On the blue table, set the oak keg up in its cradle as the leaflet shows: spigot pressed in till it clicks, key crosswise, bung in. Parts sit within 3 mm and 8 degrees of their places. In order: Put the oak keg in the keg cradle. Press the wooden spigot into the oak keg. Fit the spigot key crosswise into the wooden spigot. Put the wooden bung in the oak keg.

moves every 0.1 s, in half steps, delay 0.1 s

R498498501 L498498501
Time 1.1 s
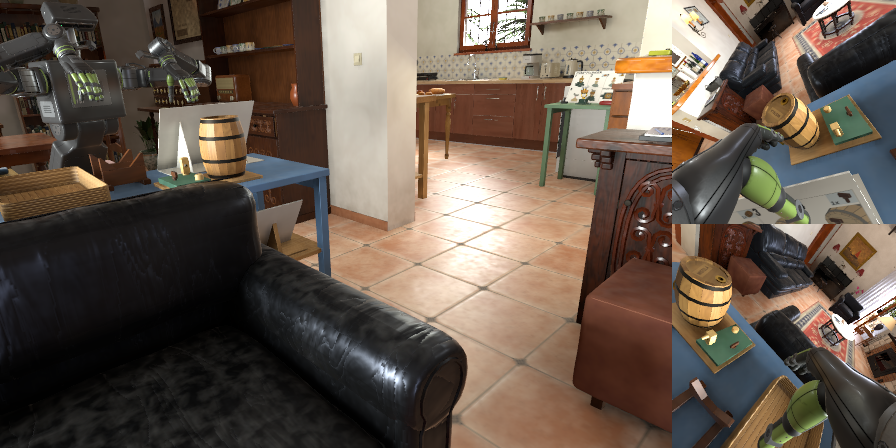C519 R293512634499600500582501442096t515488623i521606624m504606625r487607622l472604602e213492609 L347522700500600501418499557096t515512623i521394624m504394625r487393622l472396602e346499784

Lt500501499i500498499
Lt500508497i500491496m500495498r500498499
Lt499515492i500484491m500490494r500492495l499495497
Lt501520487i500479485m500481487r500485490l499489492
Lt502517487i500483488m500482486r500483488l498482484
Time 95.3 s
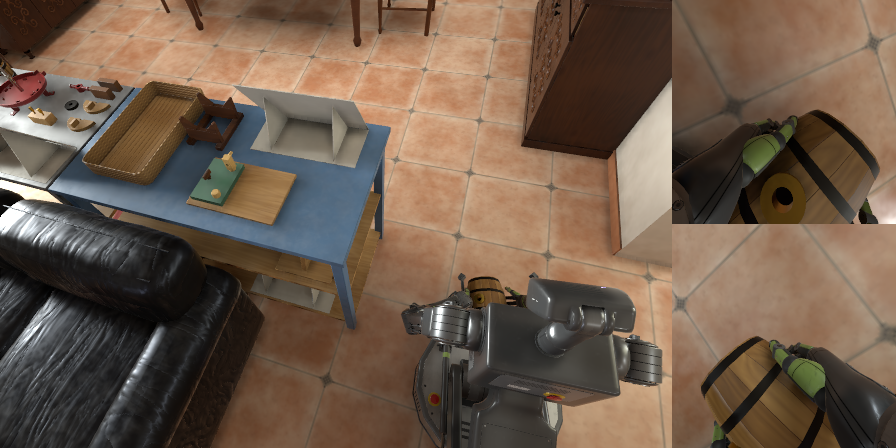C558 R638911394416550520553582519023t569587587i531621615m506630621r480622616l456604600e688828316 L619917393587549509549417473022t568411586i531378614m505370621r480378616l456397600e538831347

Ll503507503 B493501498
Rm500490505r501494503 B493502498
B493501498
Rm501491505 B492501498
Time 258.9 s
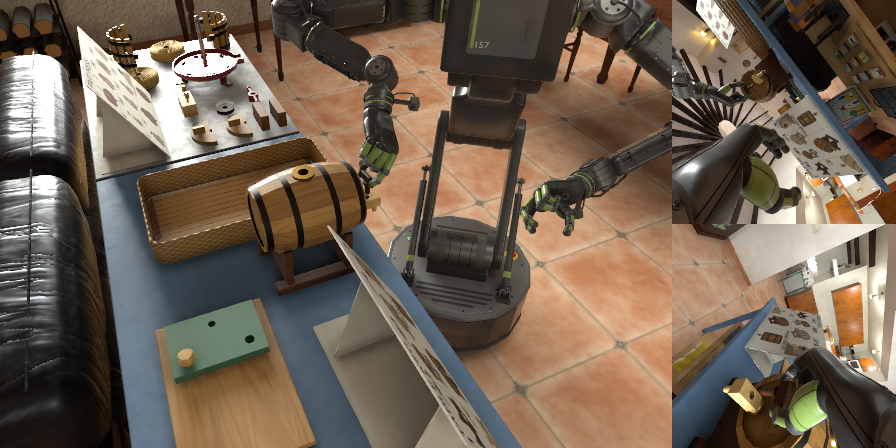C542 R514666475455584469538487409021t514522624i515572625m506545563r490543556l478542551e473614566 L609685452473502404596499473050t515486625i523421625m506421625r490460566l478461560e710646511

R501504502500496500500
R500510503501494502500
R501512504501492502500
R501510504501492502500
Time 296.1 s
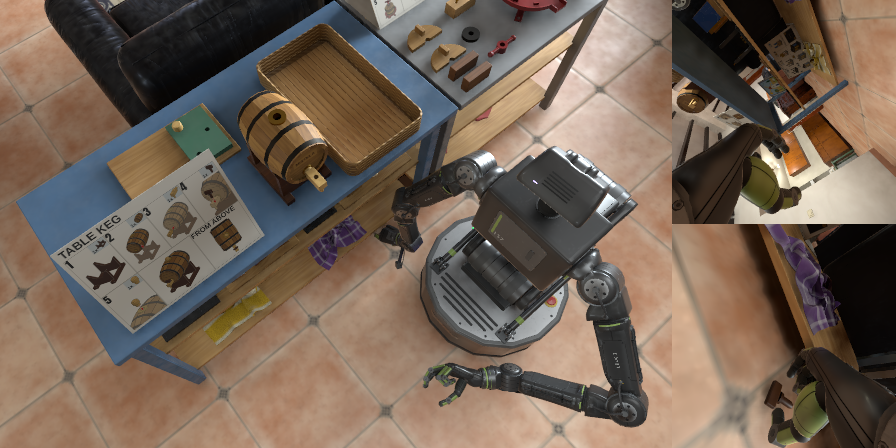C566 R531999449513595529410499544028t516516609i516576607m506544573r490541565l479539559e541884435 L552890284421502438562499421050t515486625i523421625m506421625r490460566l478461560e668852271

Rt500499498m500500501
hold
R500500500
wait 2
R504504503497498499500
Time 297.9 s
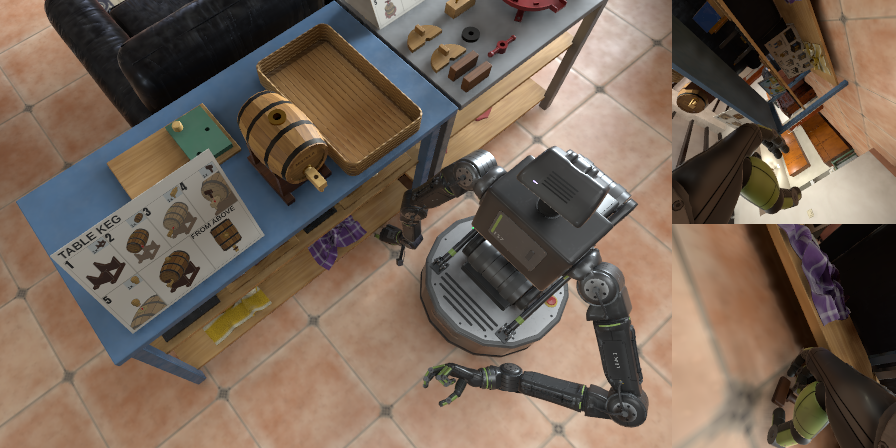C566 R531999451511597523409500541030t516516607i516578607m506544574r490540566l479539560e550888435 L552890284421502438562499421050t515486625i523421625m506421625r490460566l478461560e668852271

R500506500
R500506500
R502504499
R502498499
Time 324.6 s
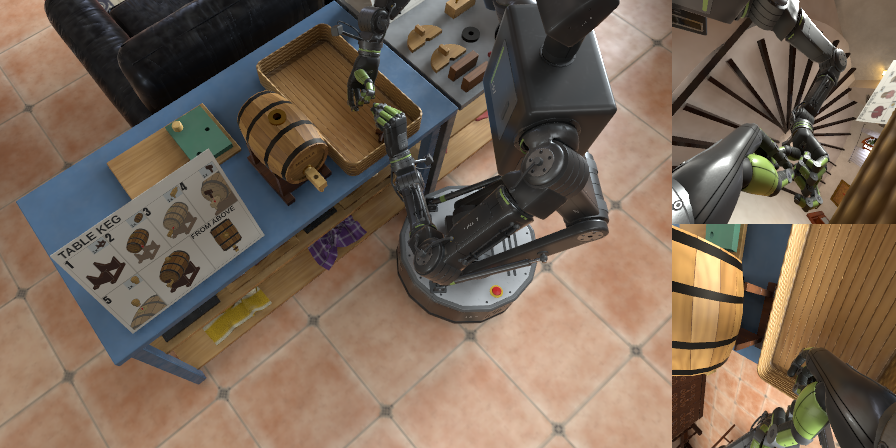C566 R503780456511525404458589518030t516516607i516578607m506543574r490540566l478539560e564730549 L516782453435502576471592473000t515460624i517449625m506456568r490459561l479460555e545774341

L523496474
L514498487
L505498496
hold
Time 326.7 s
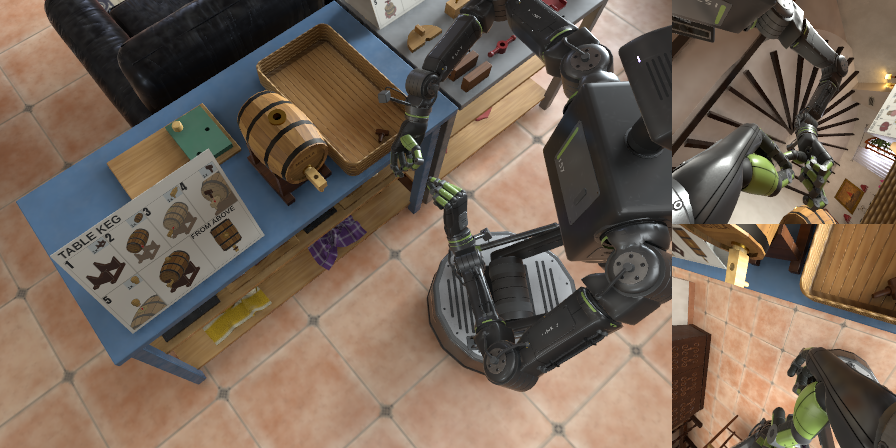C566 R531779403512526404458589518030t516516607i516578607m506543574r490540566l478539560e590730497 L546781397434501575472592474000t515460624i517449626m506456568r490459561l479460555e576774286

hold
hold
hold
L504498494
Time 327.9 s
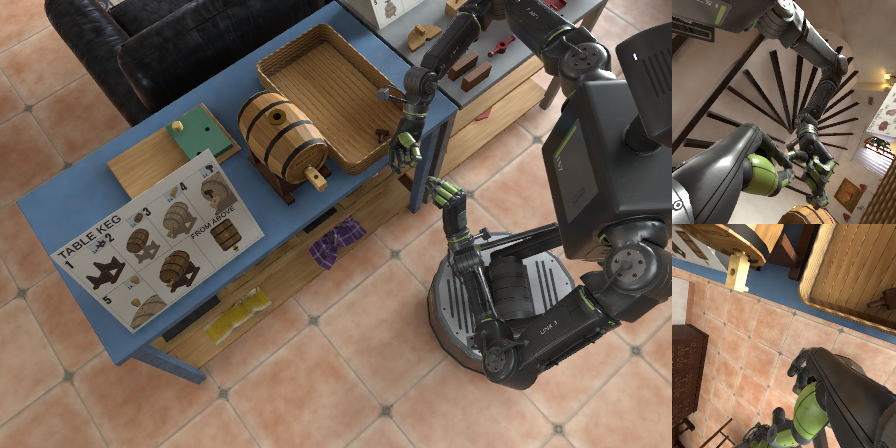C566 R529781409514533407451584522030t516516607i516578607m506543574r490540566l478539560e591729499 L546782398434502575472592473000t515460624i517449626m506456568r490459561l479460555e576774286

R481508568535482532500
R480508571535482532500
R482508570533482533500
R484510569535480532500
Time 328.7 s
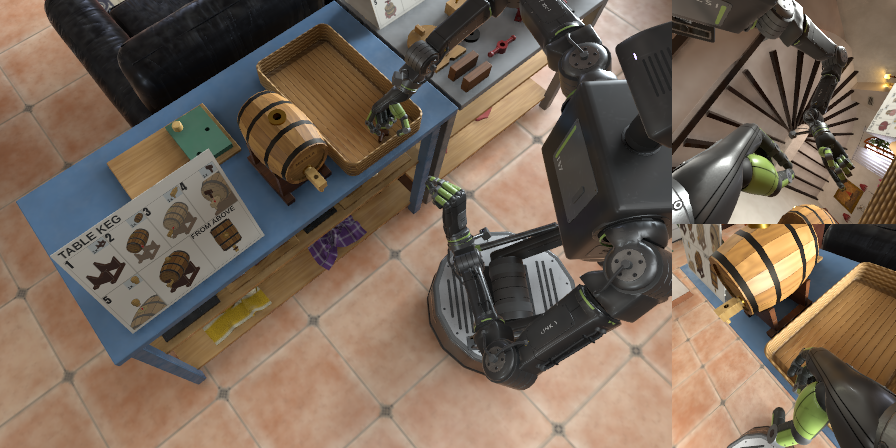C566 R519787441508580440412534533030t516516607i516578607m506543574r490540566l478539560e602724503 L546782398434502575472592473000t515460624i517449626m506456568r490459561l479460555e576774286

R487522568535480532500 Lt500497499
R488532565531482529500 Li500502499
R493530552524486524500
R496522535517490517500
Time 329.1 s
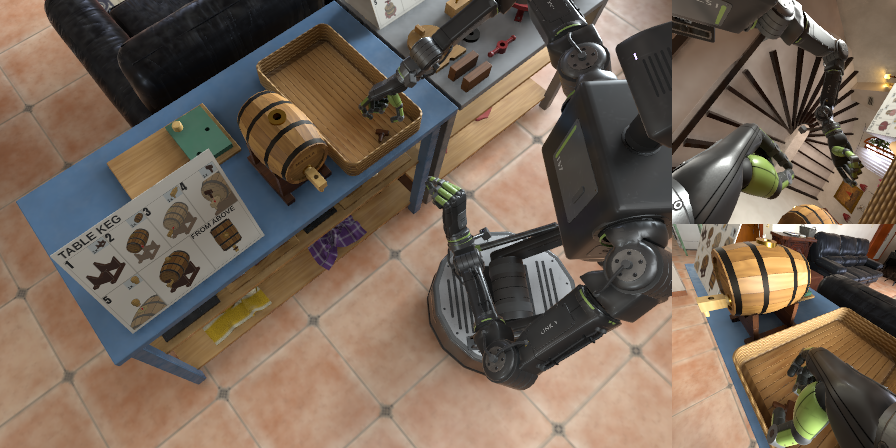C566 R516794458495592462403505526030t516516607i516578607m506543574r490540566l478539560e607723504 L546782398434502575472592473000t515461623i517449625m506456568r490459561l479460555e576774286

R500510515
R502502504
hold
hold
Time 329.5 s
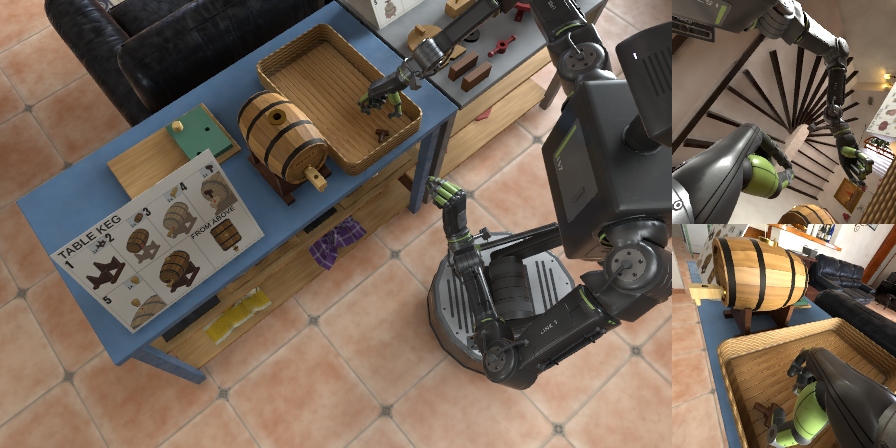C566 R515797461491594466403499523030t516516607i516578607m506543574r490540566l478539560e607724504 L546782398434502575472592473000t515460623i517449625m506456568r490459561l479460555e576774286

R503506496
R504518498
R505534497
R507544497
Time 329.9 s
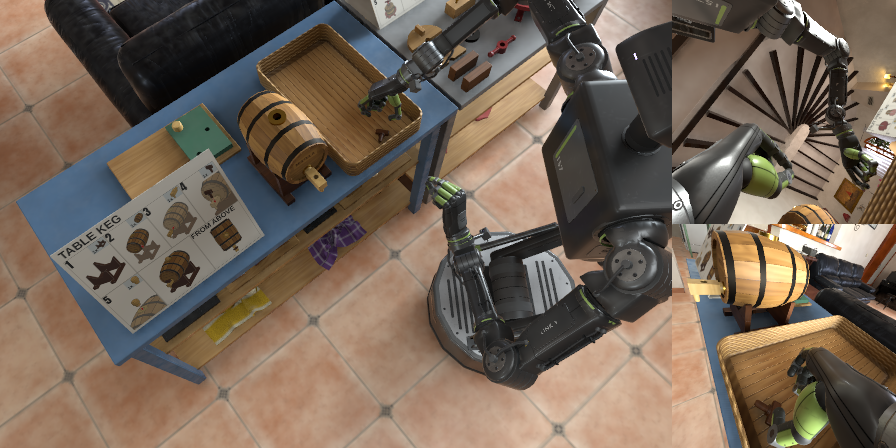C566 R516801461491594466403499523030t516516607i516578607m506543574r490540566l478539560e606725503 L546782398434502575472592473000t515460623i517449625m506456568r490459561l479460555e576774286

R509546496 Li500503499
R509544496499500503500
R506536495
R505528496500500500500 Li501503499
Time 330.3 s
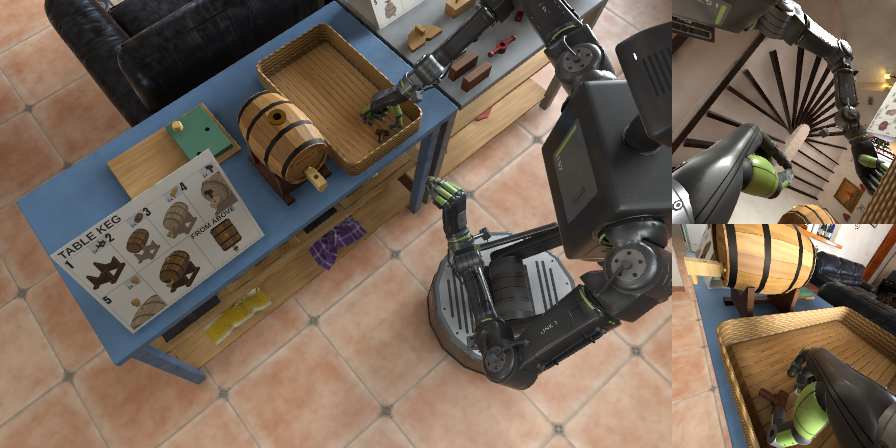C566 R517811461490594466403498523030t516516607i516578607m506543574r490540566l478539560e604729502 L546782398434502575472592473000t515461623i517449625m506456568r490459561l479460555e576774286

R503518496
R503510496
hold
hold
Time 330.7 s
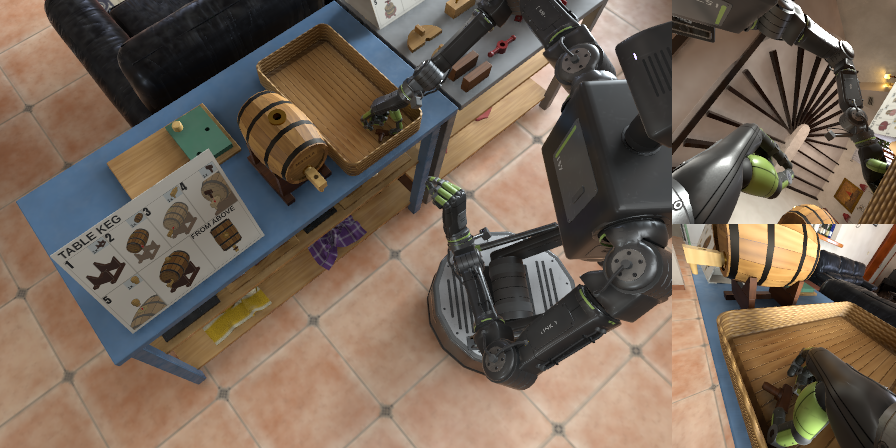C566 R517815460491594466403499523030t516516607i516578607m506543574r490540566l478539560e603730502 L546782398434502575472592473000t515461623i517449625m506456568r490459561l479460555e576774286

R502498499
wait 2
R502502499
R502506499
R502506499e493498499
R502506499
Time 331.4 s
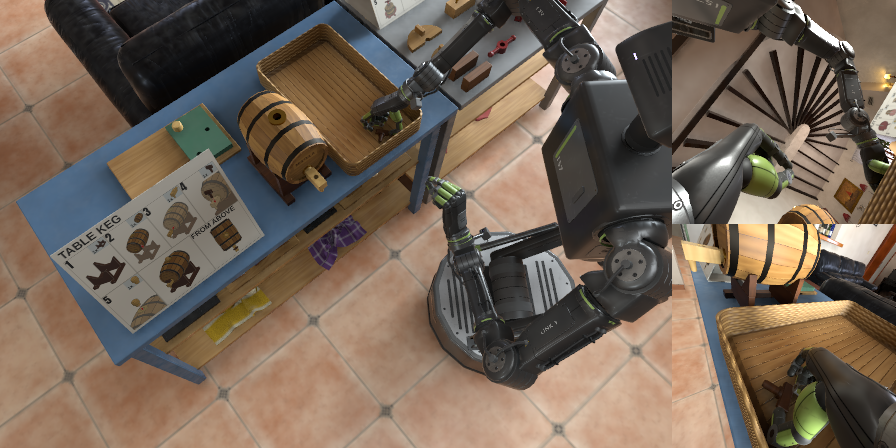C566 R517816461491594466403499523030t516516607i516578607m506543574r490540566l478539560e602731502 L546782398434502575472592473000t515461623i517449625m506456568r490459561l479460555e576774286

R501506497
R501508497
R501506497
R502504499
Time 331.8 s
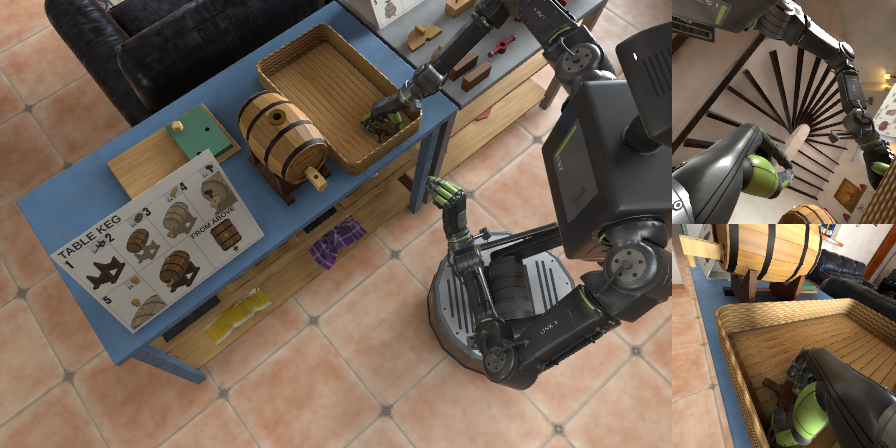C566 R517818460491594466403499523030t516516607i516578607m506543574r490540566l478539560e602732501 L546782398434502575472592473000t515461623i517449625m506456568r490459561l479460555e576774286

R502504499
R502504499
R502498499
hold
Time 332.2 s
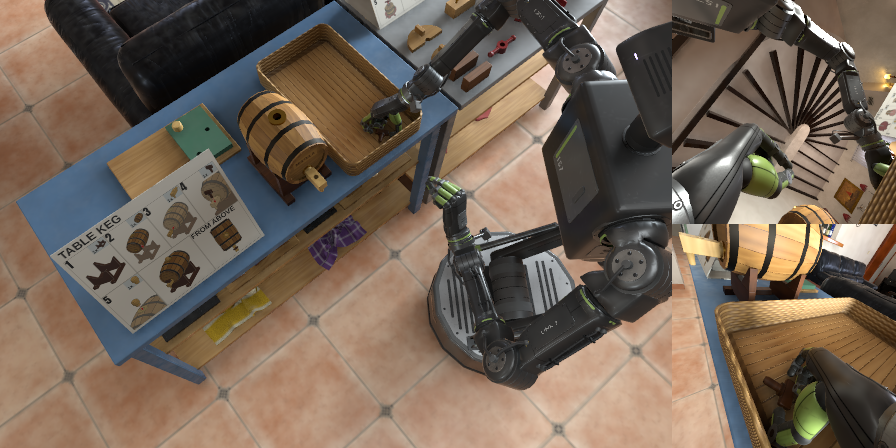C566 R517819461491594466403499523030t516516607i516578607m506543574r490540566l478539560e601732501 L546782398434502575472592473000t515461623i517449625m506456568r490459561l479460555e576774286

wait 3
Rt499499500
Rt500505499i500495500
hold
Ri500495500
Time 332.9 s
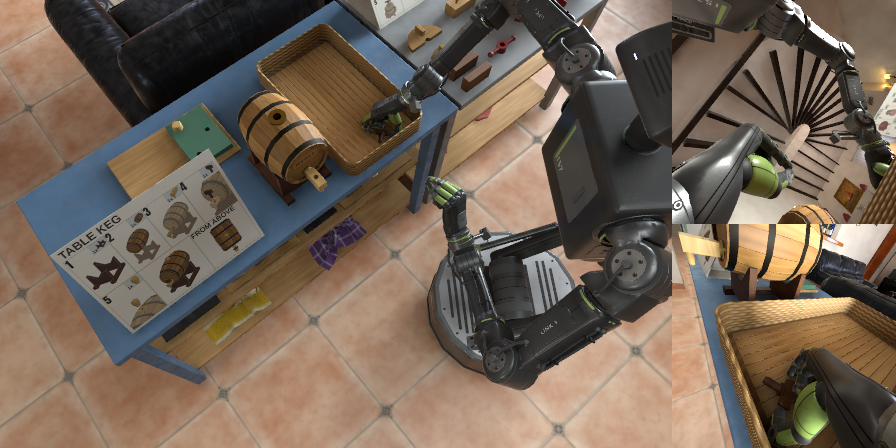C566 R517819461491594466403499523025t516519606i516575607m506543574r490540566l478539560e601732501 L546782398434502575472592473000t515461623i517449625m506456568r490459561l479460555e576774286

Rt501503500i501495500
Rt500501500i500498500
Rl501500499
R502498499t500502499i500498499m500500497r500500497l501500497
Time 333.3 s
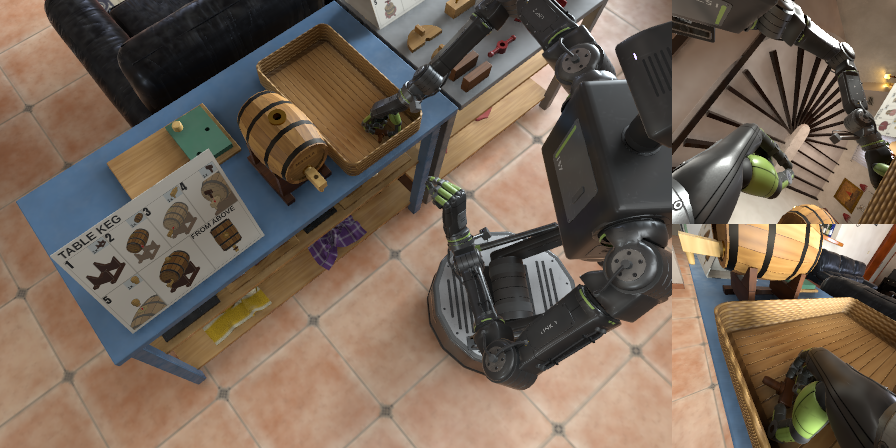C566 R517819461491594466403499523023t516520606i517573608m506543574r490540566l479539560e601732501 L546782398434502575472592473000t515461623i517449625m506456568r490459561l479460555e576774286

R502500499
Rt501504499i501495499m500500497r500500497l501500497
R501502497t500503500m500500497r500500497l501500497
Rm500500497
Rm500500497r500500497l500500498
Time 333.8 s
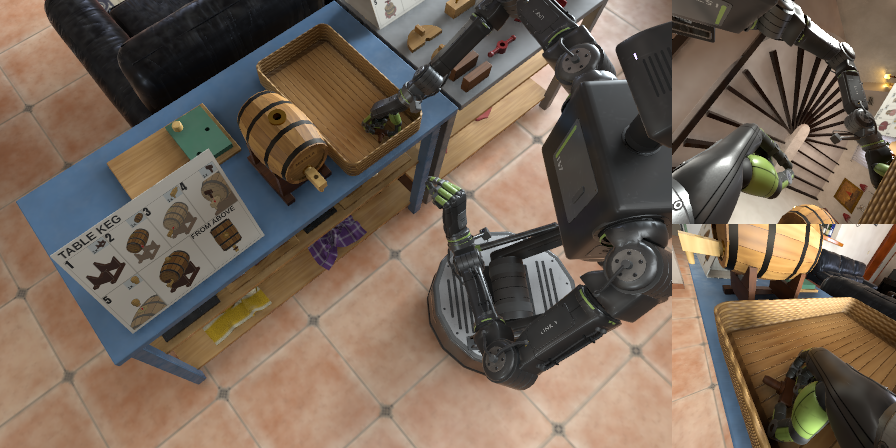C566 R517819461491594466403498523021t517521606i517572607m506543569r490540562l479539555e601732501 L546782398434502575472592473000t515461623i517449625m506456568r490459561l479460555e576774286

Rm500500497l500501498
Li500503499
R502500499m500501498r500501498
hold
Rm500501498r500501499l500501499
hold
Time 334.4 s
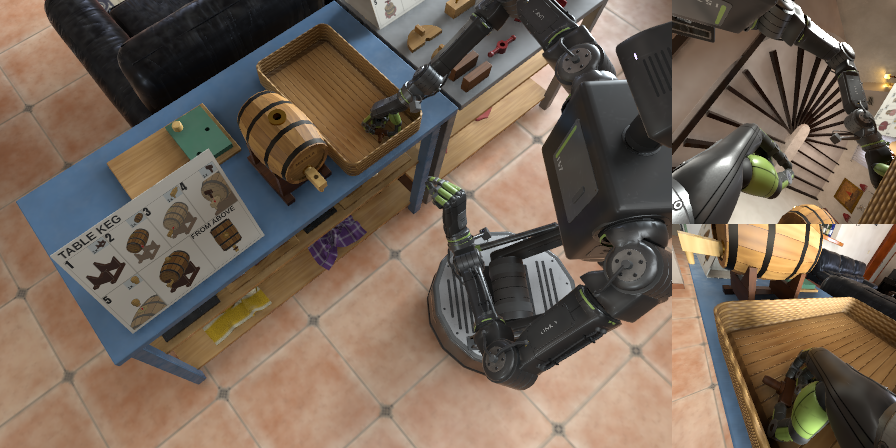C566 R517819461491594466403499523022t517521606i517572608m506545564r490542557l479541552e601732501 L546782398434502575472592473000t515461623i517449625m506456568r490459561l479460555e576774286

Rr499501499
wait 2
R501494497
R501490497
R502486499
R502482499
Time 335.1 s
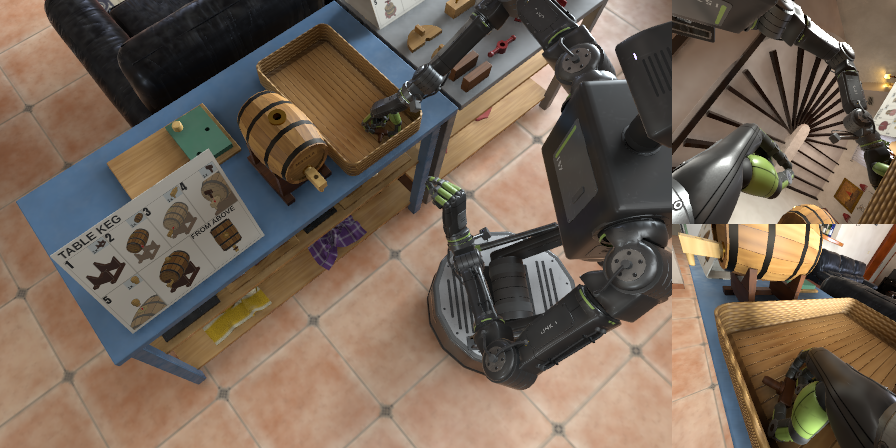C566 R517818461491594466403499523022t517521607i517572608m506545564r490542557l478541552e602731501 L546782398434502575472592473000t515461623i517449625m506456568r490459561l479460555e576774286

R501478497
R501476497
R500470500
R497464504 Lt501496499
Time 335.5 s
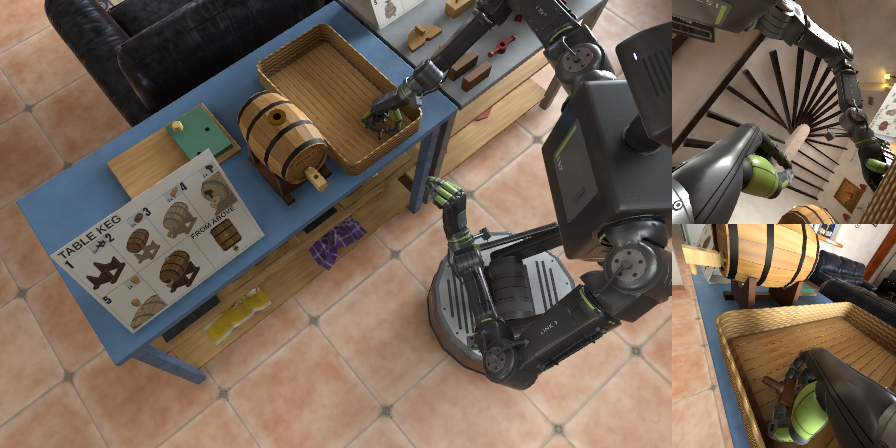C566 R517813461491594466403499523022t517521607i517572608m506545564r490542557l478541552e603729502 L546782398434502575472592473000t515461623i517449625m506456568r490459561l479460555e576774286

R496454506
R496448506
R496444506 Lt500497499
R494444507
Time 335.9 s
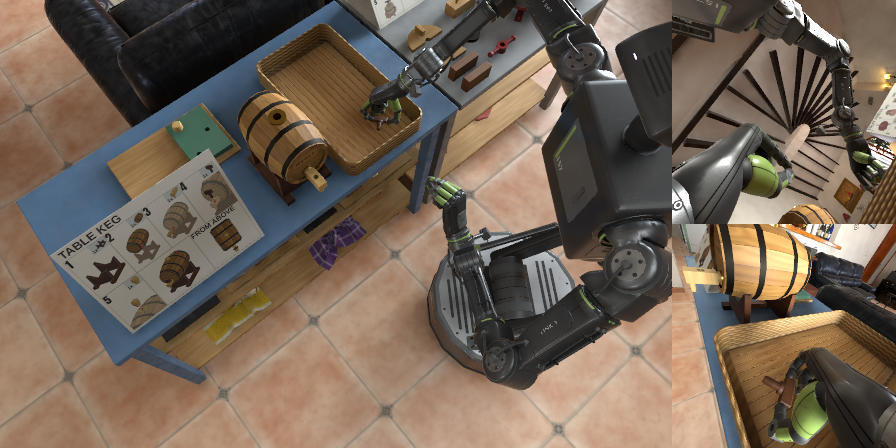C566 R515802462491594466403499523022t517521607i517572608m506545564r490542557l478541552e606724503 L546782398434502575472592473000t515460623i517449625m506456568r490459561l479460555e576774286

R495452504
R496462502500502500500
R498478501
hold
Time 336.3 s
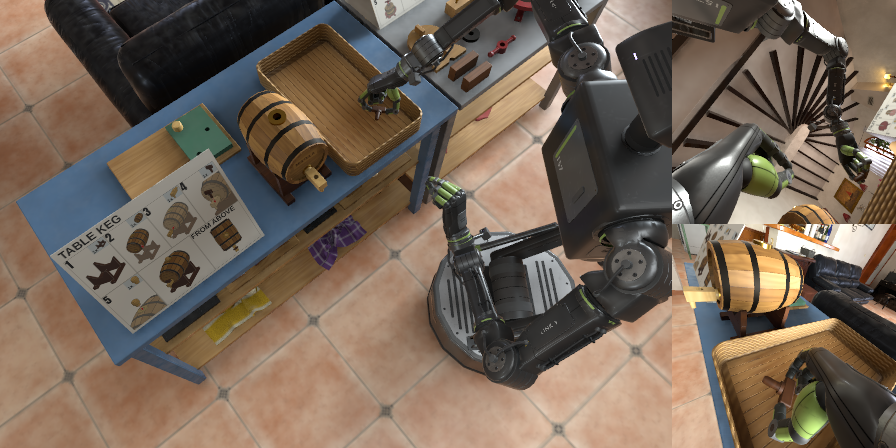C566 R515794463491594466403499524022t517521607i517572608m506545564r490542557l478541552e608722504 L546782398434502575472592473000t515460623i517449625m506456568r490459561l479460555e576774286

hold
R502496495496504495500 L501494497
R503492492488510493500 L498492496499498503500
R504488485479516488500 L495488494496496506500
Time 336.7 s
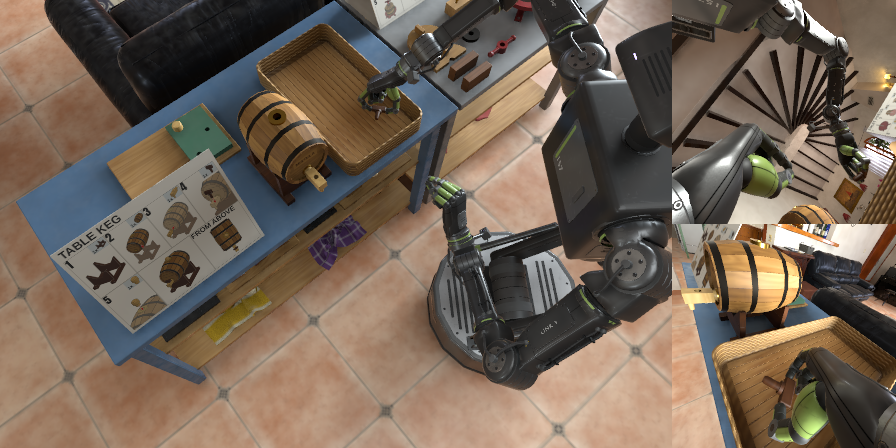C566 R515794463492592462404503527022t517521607i517572608m506545564r490542557l478541552e608722504 L545781398434501575471592473000t515460623i517449625m506456568r490459561l479460555e576774285

R507486481474522481500 L492482493496496506500
R506484480469524477500 L491480491496496506500
R506486480467526476500 L491482491497496508500
R507486477466526478500 L490482493495496509500
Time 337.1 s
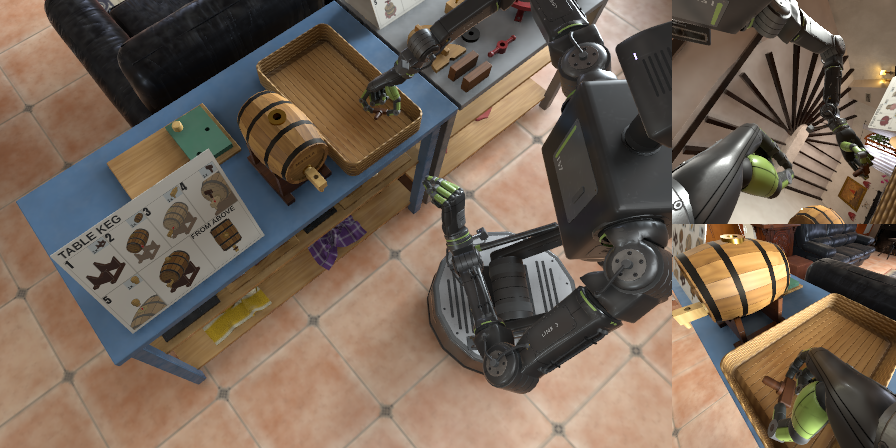C566 R516791458498582442412526540022t517521607i517572608m506545564r490542557l478541552e607722504 L543778396431500573468589469000t515460623i517449625m506456568r490459561l479460555e575772283

R509486476466526478500 L490480493495496509500
R510486478467526476500 L491480491497496508500
R510486478467526476500 L491482491496496506500
R509486476468526478500 L491482491496496506500
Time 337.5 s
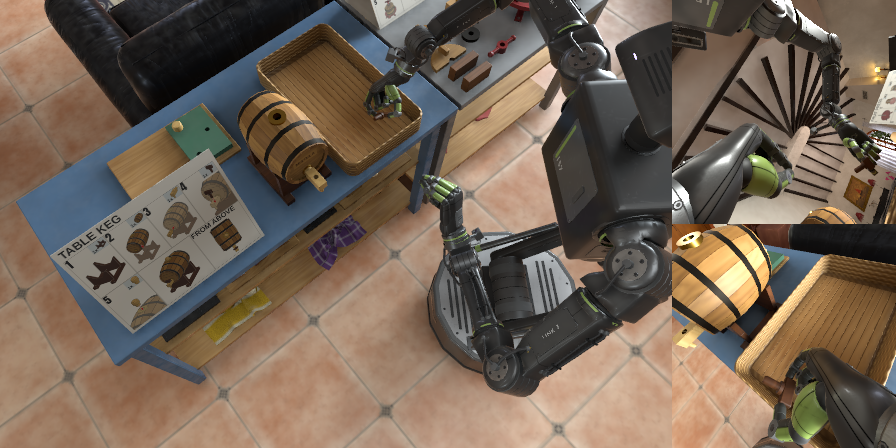C566 R518787452497564423428552546022t517521607i517572608m506545564r490542557l478541552e606722504 L540774395429499570463586465000t515460623i517449625m506456568r490459561l479460555e575770281

R509486476468526478500 L492480493497496508500
R511486475466526478500 L490480493495496509500
R511486475466526478500 L489480492495496509500
R511486475468526478500 L491482491496496506500
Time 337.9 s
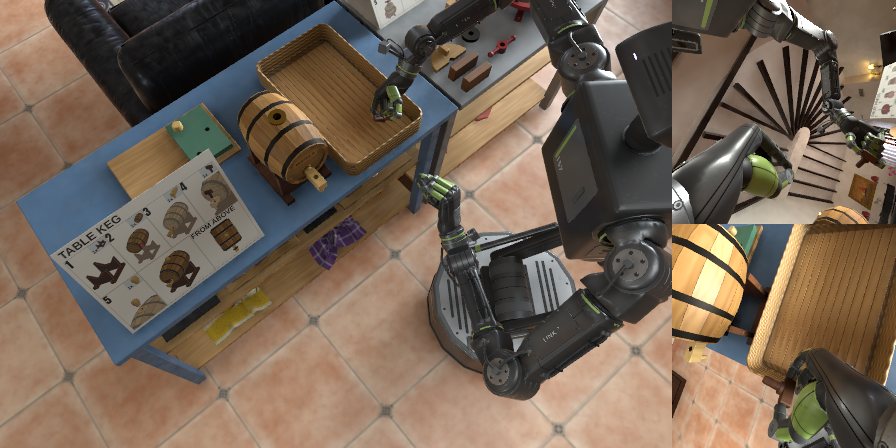C566 R519784446489543410448574542022t517521607i517572608m506545564r490542557l478541552e607722504 L538770394427497568459582461000t515460623i517449625m506456568r490459561l479460555e574768279

R511488475470522479500 L494482492498496505500e493490494
R509490481477518484500 L495486494498496505500
R506492489484512490500 L496490495497498504500
R504494494
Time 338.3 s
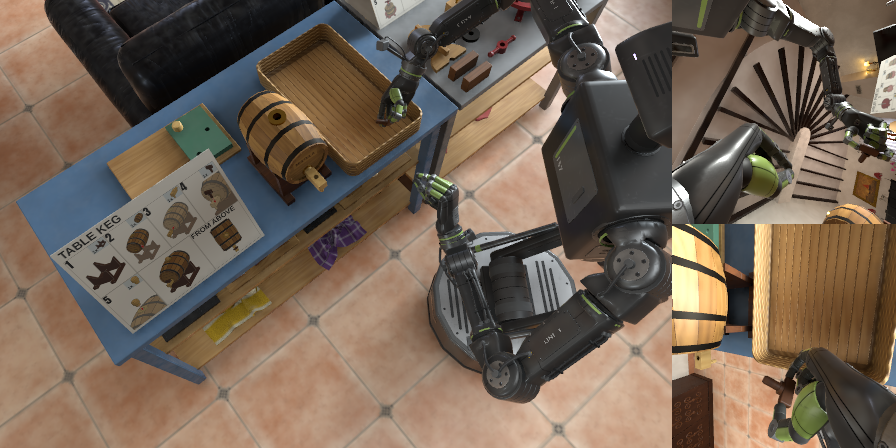C566 R520781442481528406464587533022t517521607i517572608m506545564r490542557l478541552e608723504 L536767393426496567458580458000t515460623i517449625m506456568r490459561l479460555e573767278

hold
R501498497500500500500
hold
B500500499
B504504493
B512512480
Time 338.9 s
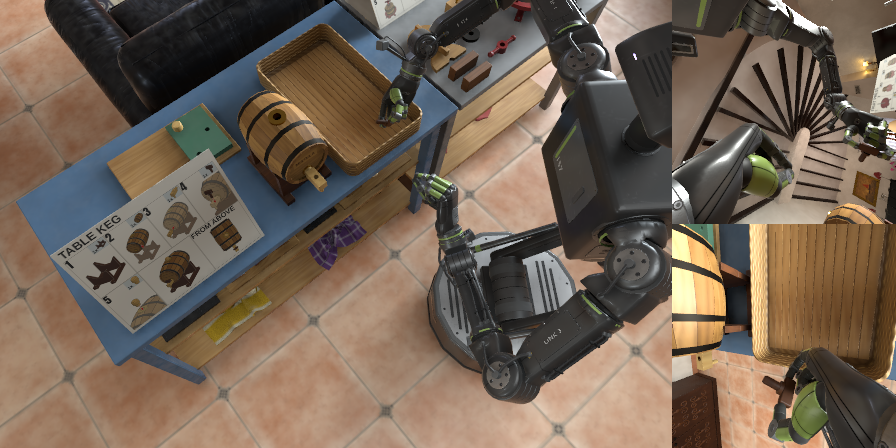C566 R520781442480527406464588533022t517521607i517572608m506545564r490542557l478541552e608723503 L536767393426496567457580458000t515460623i517449625m506456568r490459561l479460555e572767278

B520520465
R496498491 B528527453
B535533443
B539536435
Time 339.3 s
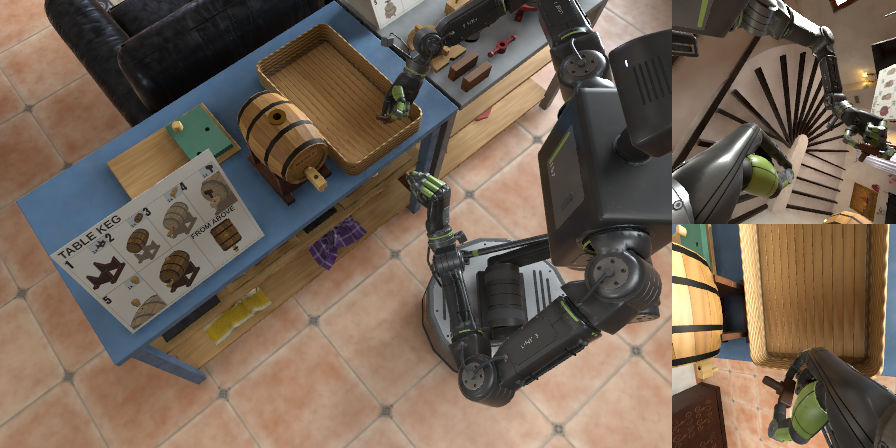C566 R520781445469527409468587537022t517521607i517572608m506545564r490542557l478541552e614723494 L530767394434495575453580463000t515460623i517449625m506456568r490459561l479460555e548766275

B542538430
B543539428
B543539429
B540536434
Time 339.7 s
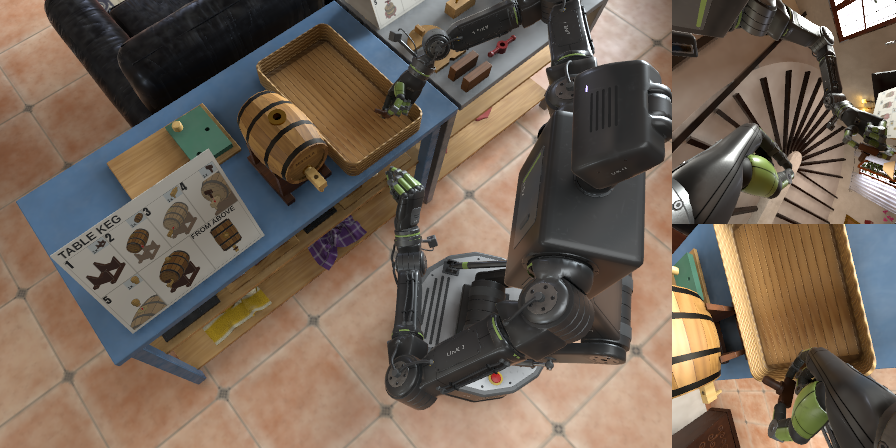C566 R519781451451527417477587543022t517521607i517572608m506545564r490542557l478541552e623723478 L518767399452496588446580474000t515460623i517449625m506456568r490459561l479460555e509767280

B535532441
B529527451
L507496501501500502500 B521521463
B513513477
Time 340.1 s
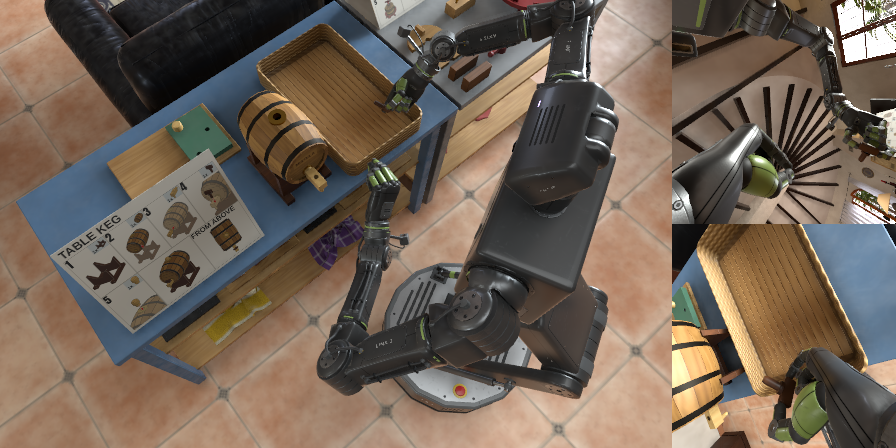C566 R519781455437527427485587546022t517521607i517572608m506545564r490542557l478541552e626722466 L508767405468495595443580484000t515460623i517449625m506456568r490459561l479460555e483767287

L506498499 B505505491
hold
hold
hold
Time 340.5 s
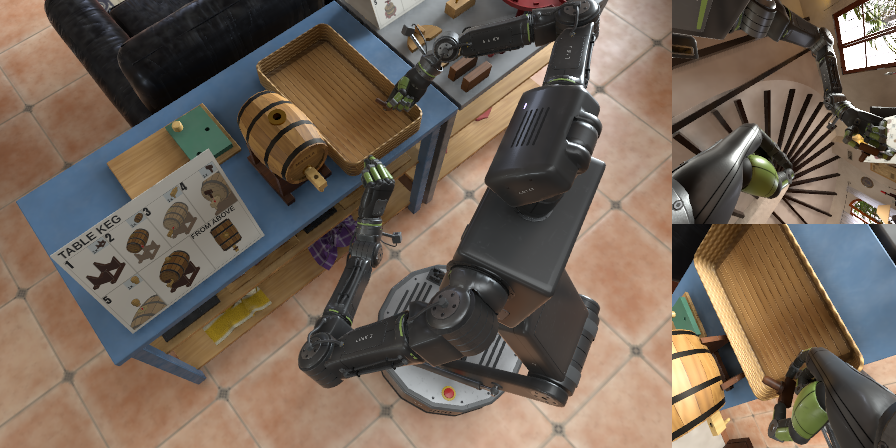C566 R520781456435527429486587546022t517521607i517572608m506545564r490542557l478541552e627722465 L508767406470495595442580486000t515460623i517449625m506456568r490459561l479460555e481767288

hold
hold
hold
hold
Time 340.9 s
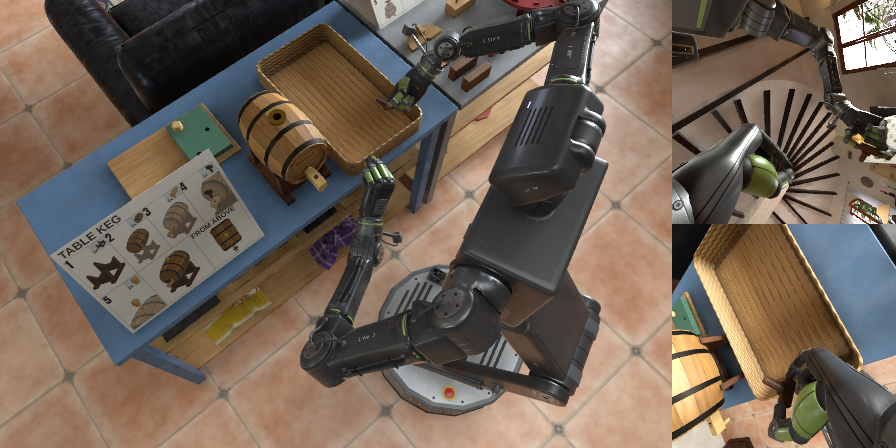C566 R519781456435527429486587546022t517521607i517572608m506545564r490542557l478541552e626723465 L508767406470495595442580486000t515460623i517449625m506456568r490459561l479460555e481767288

hold
R496496491492506502500 L497494499501500502500
R490494483483512501500 L491492500502500504500
R482492471472518502500 L482486500502500508500
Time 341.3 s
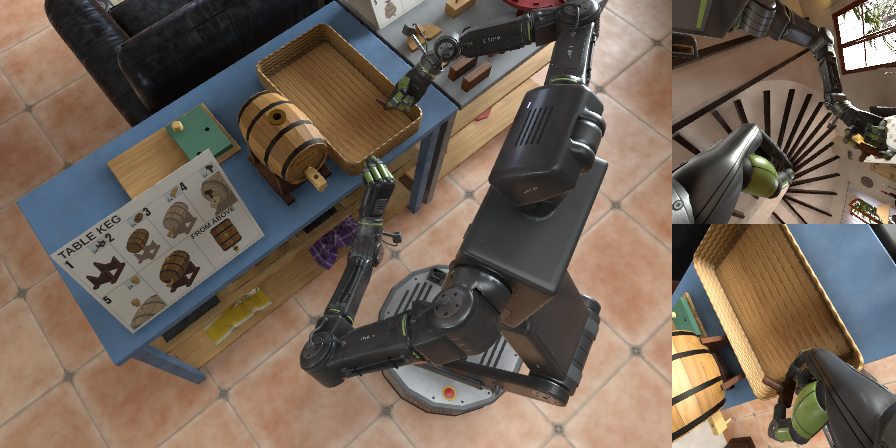C566 R518781456433524430487589543022t517521607i517572608m506545564r490542557l478541552e626723465 L507766406470495595441580486000t515460623i517449625m506456568r490459561l479460555e480766289

R477490464464524503500 L478482501501500511500
R474488459458528504500 L478480501501498513500
R474486459458530504500 L478480501503498512500
R473486457458530504500 L477480502503500512500
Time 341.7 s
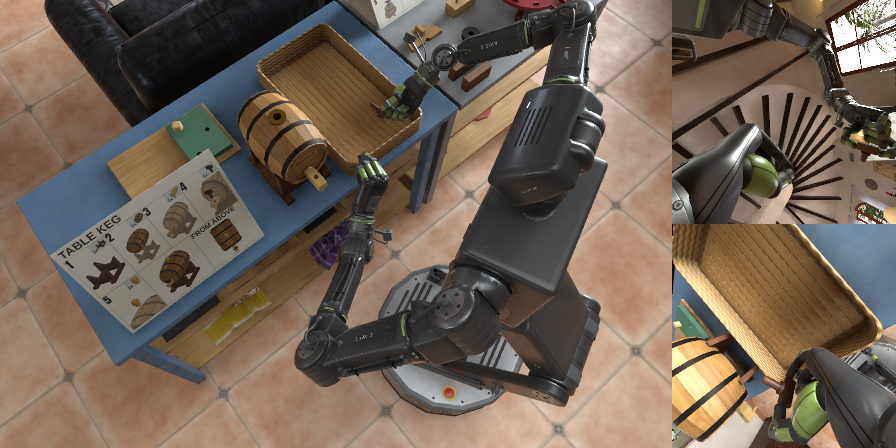C566 R513778448420503440490598518022t517521607i517572608m506545564r490542557l478541552e624725465 L503763407470491595435575486000t515460623i517449625m506456568r490459561l479460555e478762289

R473486457458530504500 L478480504501500511500
R474486459456530505500 L478480504501500511500
R473486457456530505500 L478480501503500512500
R471484456458530504500 L478480501503498512500
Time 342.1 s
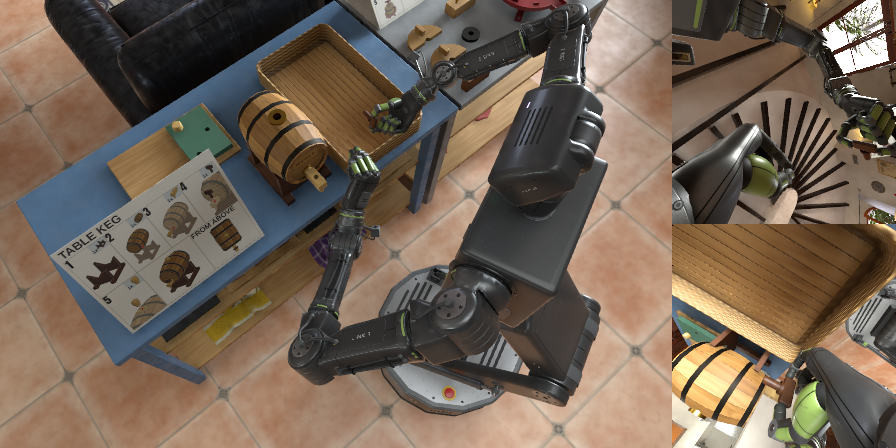C566 R506775441409484462488598487022t517521607i517572608m506545564r490542557l478541552e622728466 L497759408471487595429569487000t515460623i517449625m506456568r490459561l479460555e475758289

R471484456458528504500 L477480502502498510500
R473484455458528504500 L477480502501500511500
R473484455458530504500 L477480502501500513500i501503499
R471482456456530505500 L477480502503500512500e485474507
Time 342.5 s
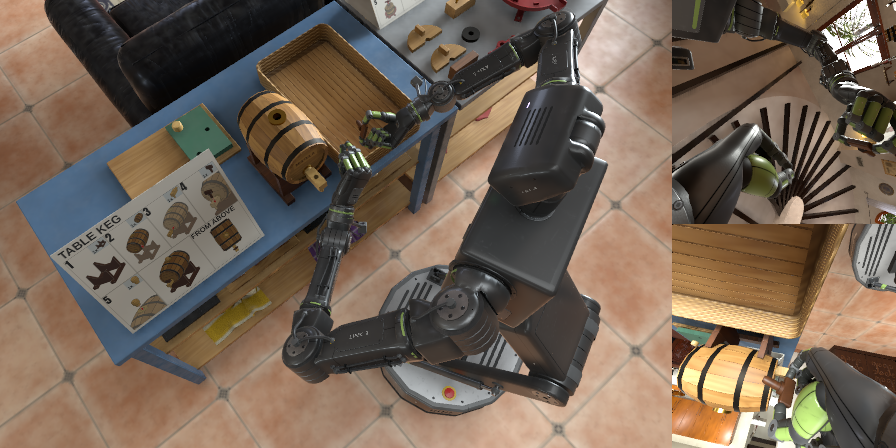C566 R499772433404473490479589460022t517521607i517572608m506545564r490542557l478541552e617735466 L492755409472484595423563488000t515460623i517449625m506456568r490459561l479460555e472754289

R471482456456530505500 L477480502503500512500
R471484456458530504500e465566486 L478482504501498513500
R471486456458528504500e459572479 L474484506501498513500
R472490458459528506500e454572473 L470488507502500510500
